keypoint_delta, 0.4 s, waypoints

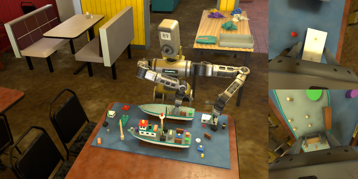R 237 1110 1409, -17 99 5, -27 0 -96, 76. L 476 1180 1363, -32 94 13, 37 0 93, 74. Base. Camera 1212, -4 55 84, 100 6 0

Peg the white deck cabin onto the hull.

R499500499502500502501500502 L499499500492501473513502527 B500500500
